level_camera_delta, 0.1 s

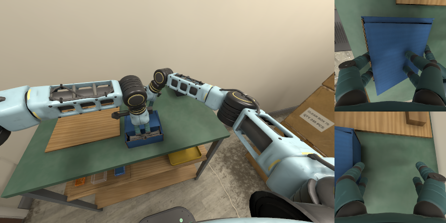R -140 460 491, -57 81 11, -19 -26 95, 104, tips 19 -60 131, 19 60 131, -19 60 131, -19 -60 131. L -106 429 321, -4 98 20, -23 -20 95, 57, tips 19 37 131, 19 -36 131, -19 -36 131, -19 37 131. Base. Head -15 47. Camera 522, 0 73 68, 100 0 0

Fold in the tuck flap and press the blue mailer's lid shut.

R500500500500500500501t500500500i500500500m500500500r500499500 L499492502492500498501t500500500i500499500m500500500r500502500 B500500500 E500500
